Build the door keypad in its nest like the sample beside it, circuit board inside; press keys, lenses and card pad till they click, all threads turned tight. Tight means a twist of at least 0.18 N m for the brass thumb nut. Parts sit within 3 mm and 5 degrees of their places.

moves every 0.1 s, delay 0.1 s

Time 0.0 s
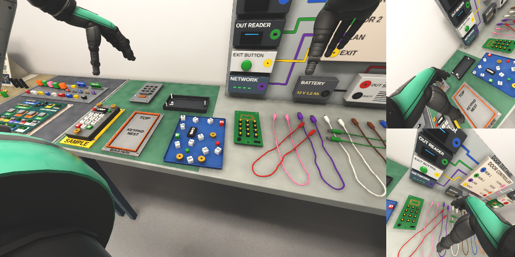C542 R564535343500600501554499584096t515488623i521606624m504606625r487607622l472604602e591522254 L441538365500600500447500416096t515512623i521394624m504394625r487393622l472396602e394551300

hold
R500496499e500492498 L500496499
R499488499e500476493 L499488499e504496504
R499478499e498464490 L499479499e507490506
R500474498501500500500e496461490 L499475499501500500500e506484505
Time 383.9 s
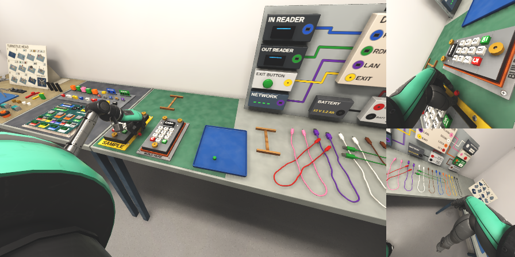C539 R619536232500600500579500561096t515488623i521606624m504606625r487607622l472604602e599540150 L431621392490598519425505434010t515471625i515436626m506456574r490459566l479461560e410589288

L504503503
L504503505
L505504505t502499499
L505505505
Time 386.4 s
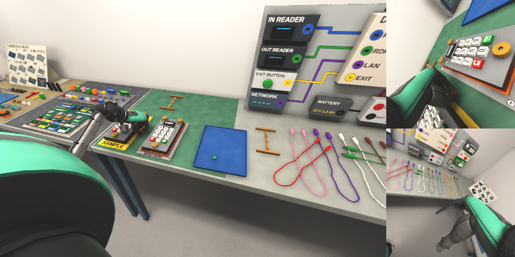C539 R619536232500600500579500561096t515488623i521606624m504606625r487607622l472604602e599540150 L434623395490598519425506434001t515465625i516442625m507456572r490459564l479461558e411589290

L500477500t502488497i502511497m500500497r500500497
L500477500t501493498i501506498m500500497l500500498
L500483500m500500497r500500497l500500498
L499490501m500500497
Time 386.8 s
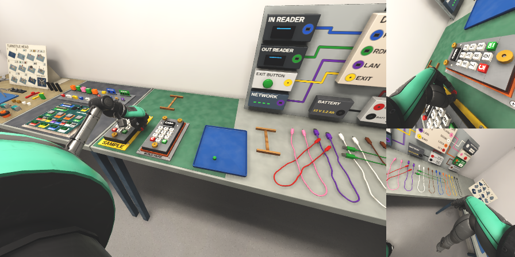C539 R619536232500600500579500561096t515488623i521606624m504606625r487607622l472604602e599540149 L434617395490598519425505434000t515464625i516443626m507456569r490460561l479461555e410588291

L499495501m500500497r500499498l500499498
L500498500t500496499i500504499
L500498500t500500502i500499502m500501508r500500507l500501506
Li500500502
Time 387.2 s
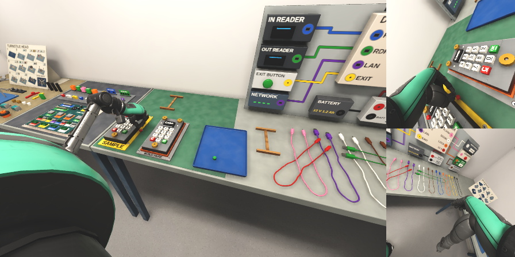C539 R619536232500600500579500561096t515488623i521606624m504606625r487607622l472604602e599540149 L434614395490598519425506434000t515460623i517447624m507456566r490459559l479460553e410587292

Lt500498501i500502501
Lt500496499i500504499
Lt501490496i502510496m500499499r500500499l500499499
Lt502484494i503515494m500500497r500500497l501500497
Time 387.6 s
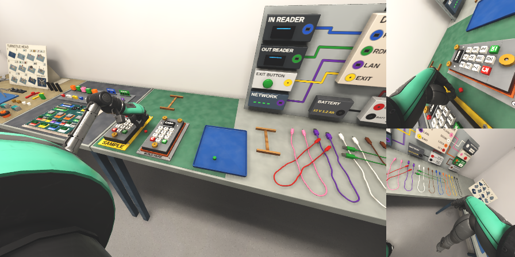C539 R619536232500600500579500561096t515488623i521606624m504606625r487607622l472604602e599540150 L434614395490598519425506434000t515460625i516447626m507457574r490460566l479461559e410587292

Lt501494498i501506498m500500497l501499497
Lt500495499i500505499m500500497r500500497
Lt500496499i500504499m500500497l500500498
L501503503498502498500t500498499i500503499m500500498l500500499
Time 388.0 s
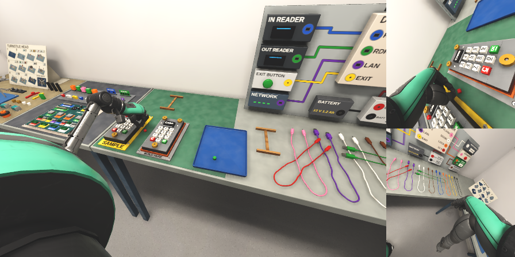C539 R619536232500600500579500561096t515488623i521606624m504606625r487607622l472604602e599540150 L434614395490598519425506434000t515458624i517448626m507457571r490460563l479460556e410587292

L502507508495505496500t500505500i499495500m500500502r500500501l500500501
L501508510494505495500t500512500i498488500m500500505r499500503l500500504
L501507508495504496500t500513500i498487500r499499503
L501504505497503497500t500509500i499490500r500500502l500500502
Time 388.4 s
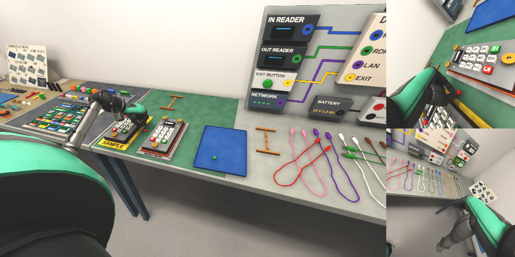C539 R619536232500600500579500561096t515488623i521606624m504606625r487607622l472604602e599540150 L435616397496599514422506437000t515463624i516444626m507457571r490460563l479461557e411585296

L501502502498502499500r500500502l500500501
L500501500
L500500500
L500500501500500499500
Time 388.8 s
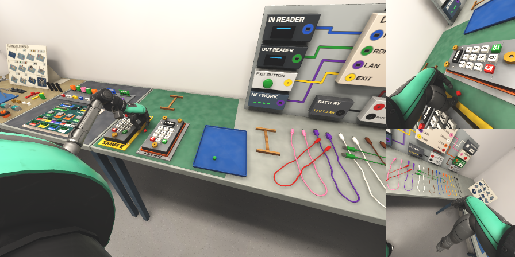C539 R619536232500600500579500561096t515488623i521606624m504606625r487607622l472604602e599540150 L435617398498599510420505440011t515472624i515434626m507457574r490460566l478461559e412583299

hold
hold
hold
L501507499499500499500
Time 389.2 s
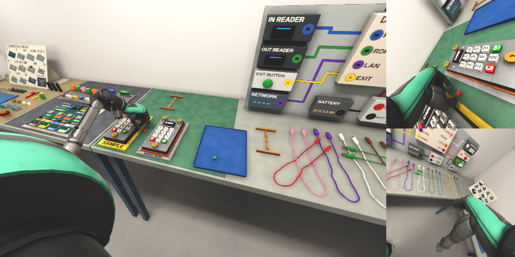C539 R619536232500600500579500561096t515488623i521606624m504606625r487607622l472604602e599540149 L436617399499599510420506440012t515472624i515434626m507457574r490460566l478461560e413583300

L502514499497501498500
L501516500
L500512501
L500506500
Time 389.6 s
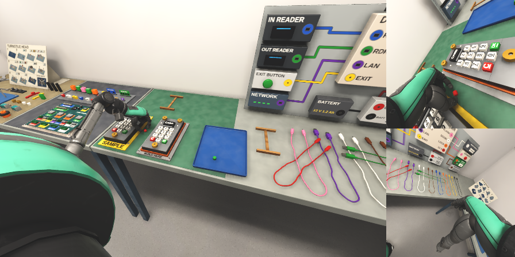C539 R619536232500600500579500561096t515488623i521606624m504606625r487607622l472604602e599540150 L436622398501600507420506440012t515472624i515434626m507457574r490460566l478461560e414584300

hold
hold
Lt500497500i500503500
Lt500495500i500506500
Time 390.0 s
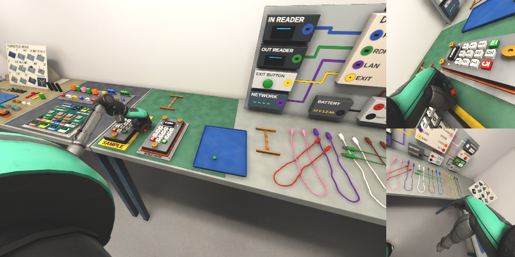C539 R619536232500600500579500561096t515488623i521606624m504606625r487607622l472604602e599540150 L436624398501600508420505440011t515472624i515434626m507457574r490460566l478461560e414584300

hold
Lt500495500i500506500
Lt500496500i501506500
Lt500496500i501506500
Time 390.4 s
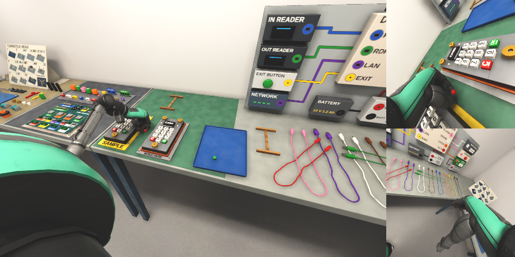C539 R619536232500600500579500561096t515488623i521606624m504606625r487607622l472604602e599540149 L436624398501600508420505440003t515466624i516441626m507457574r490460566l478461560e414584300

Lt501498499i501503499
Lt501494498i501507497m500500499r500500499l501500499
Lt501489496i501511495m500500497r500500497l501500497
Lt501488496i502511496
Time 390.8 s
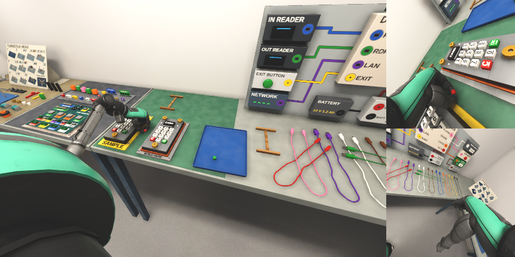C539 R619536232500600500579500561096t515488623i521606624m504606625r487607622l472604602e599540149 L436624398501600508420505440001t515466624i516443626m507457573r490460566l479461559e414584300

L500498500m500500497r500500497
L500488500m500500497r500500497l501500498
L500477500m500500497l501500498
L500477500m500500497r500500497l500500498
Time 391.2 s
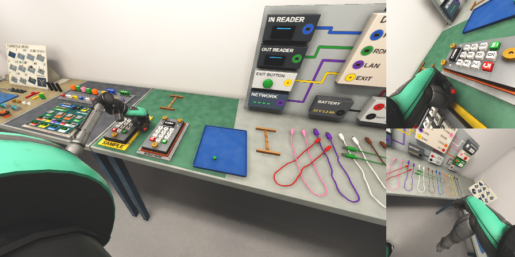C539 R619536232500600500579500561096t515488623i521606624m504606625r487607622l472604602e599540149 L436620398501600508420506440000t515464624i517444625m507456569r490460562l479461556e414584300

L500483500t502490497m500500497r500500497l500500498
L500490500
L500495500m500500497r500499497l500499498
L500498500
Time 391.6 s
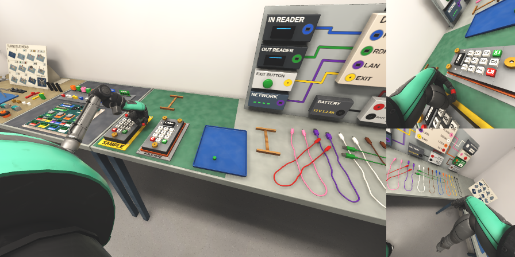C539 R619536232500600500579500561096t515488623i521606624m504606625r487607622l472604602e599540150 L436614398501600508420506440000t515464624i517444625m507456566r490460559l479461554e412582301

hold
Lm500499498r500499499l500499499
hold
hold
L504488498500502500500t503490497r499499499l500499499
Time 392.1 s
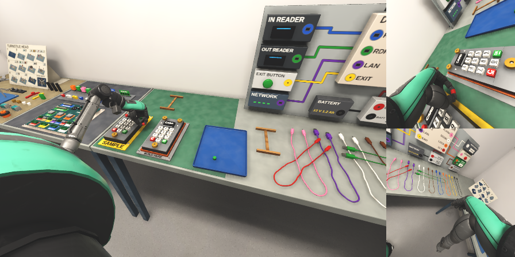C539 R619536232500600500579500561096t515488623i521606624m504606625r487607622l472604602e599540150 L436614398501600508420506440000t515464624i517444625m507455563r490458557l478459552e412582301

L511478495500505500500
L528481489500513500500
L545492482499521500500
L555498479499525500500
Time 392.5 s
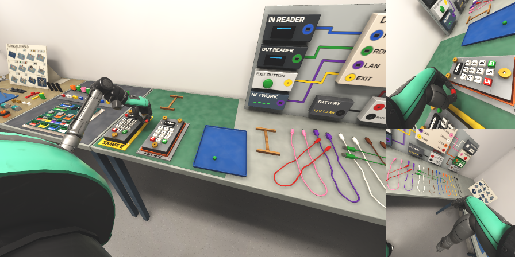C539 R619536232500600500579500561096t515488623i521606624m504606625r487607622l472604602e599540150 L444607395502600508413505451000t516464624i517444625m507455563r490458556l478458551e412581303

L558501478500527500500
L559502478500527499500
L558501478500527499500
L558501478500527500500
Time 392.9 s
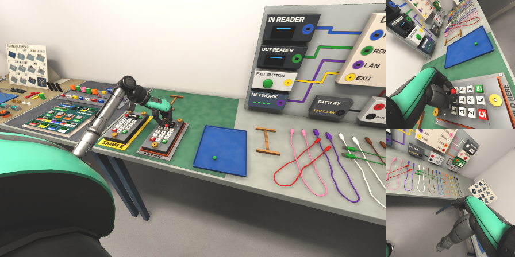C539 R619536232500600500579500561096t515488623i521606624m504606625r487607622l472604602e599540149 L469608386505600506401505488000t516464624i517444625m507455563r489458556l478458551e418582306

L558501478500527500500
L558501478499527499500
L558501478499527499500
L558501479500527499500
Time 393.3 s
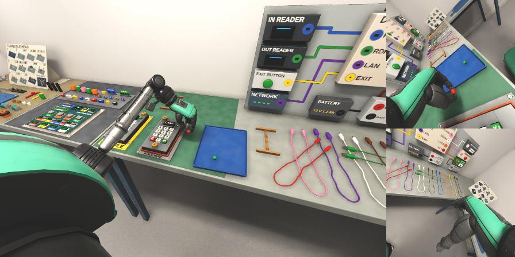C539 R619536232500600500579500561096t515488623i521606624m504606625r487607622l472604602e599540150 L494608377506600503404505528000t516464624i517444625m507455563r489458556l478458551e431582313

L558500479500527500500
L558500479500527500500
L556503479500526500500
L548515482500522500500
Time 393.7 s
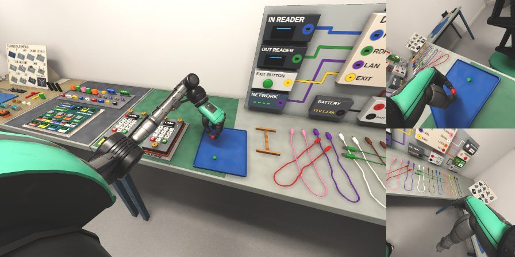C539 R619536232500600500579500561096t515488623i521606624m504606625r487607622l472604602e599540150 L519609368507600500423505563000t516464624i517444625m507455563r489458556l478458551e450579320

L537527486500517499500
L520531493500509499500
L506528498
L499516500
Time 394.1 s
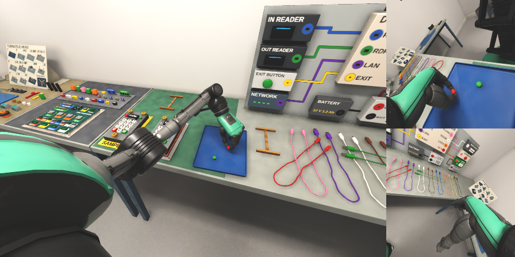C539 R619536232500600500579500561096t515488623i521606624m504606625r487607622l472604602e599540150 L532619363507600498438506578000t516464624i517444625m507455563r489458556l478458551e465576321

L499506500
L499500500501500500500
hold
hold
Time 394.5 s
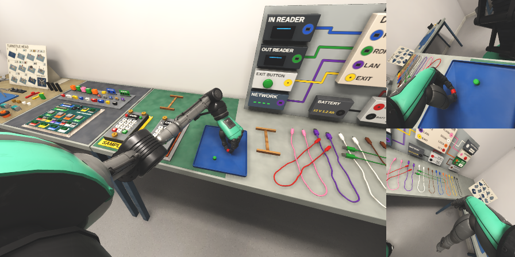C539 R619536232500600500579500561096t515488623i521606624m504606625r487607622l472604602e599540150 L532622363507600499438505578000t516464624i517444625m507455563r489458556l478458551e465577320

hold
L500502501
L500504500
L500505500
L500500500
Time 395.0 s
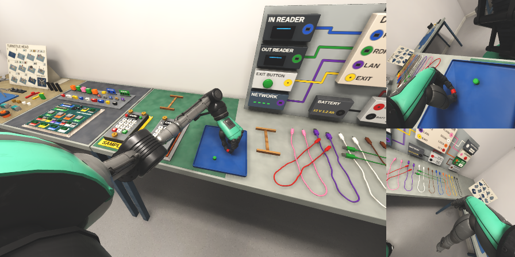C539 R619536232500600500579500561096t515488623i521606624m504606625r487607622l472604602e599540150 L532623363507600499437505578000t516464624i517444625m507455563r489458556l478458551e465577320

hold
hold
hold
hold
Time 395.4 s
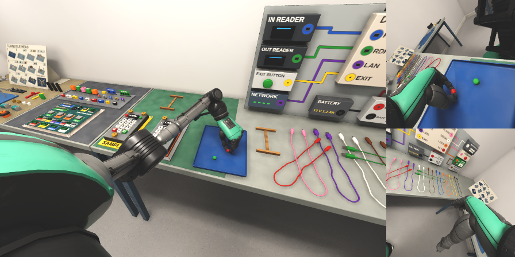C539 R619536232500600500579500561096t515488623i521606624m504606625r487607622l472604602e599540149 L532623363507600499437505578000t517464624i517444625m507455563r489458556l478458551e465577320

hold
Lt500494498i500506498
Lt500499500i500501500
L500499500t500501500i500499500
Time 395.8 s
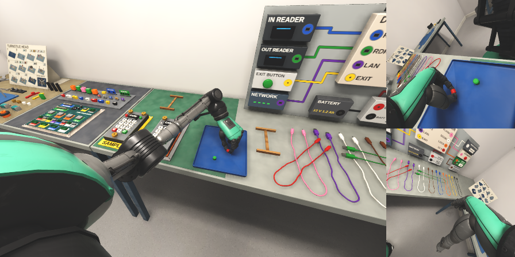C539 R619536232500600500579500561096t515488623i521606624m504606625r487607622l472604602e599540150 L532623363507600499437505578000t516464624i517443626m507455563r489458556l478458551e465577320

Lt500502500i500499500
Lt500502500i500498500
Lt500502500i500498500
Lt500505500i500494499m500501503r500501502l500501502
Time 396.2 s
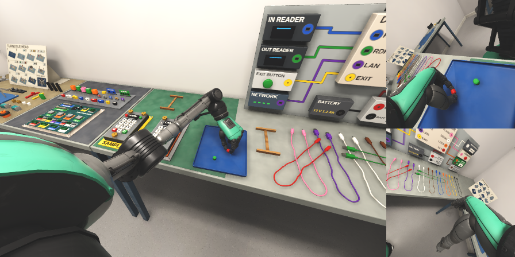C539 R619536232500600500579500561096t515488623i521606624m504606625r487607622l472604602e599540149 L532623363507600499437505578003t516467624i516441626m507455563r489458556l478458551e465577320

Lt499504500i499495499m500500504r500501504
Li499496500m500503506l501502506
Lm499501507r500501506l501501503
Lm499500504l501502504
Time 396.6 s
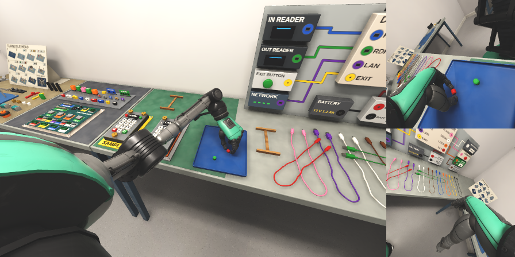C539 R619536232500600500579500561096t515488623i521606624m504606625r487607622l472604602e599540150 L532623363507600499437505578009t516470624i516436625m507456566r490459559l478459553e465577320

Lm500499504r500501505l501501503
L500496500t500501501r500500502
L500488500r500500502l500500502
L500484500498496500500t500501500m500500502
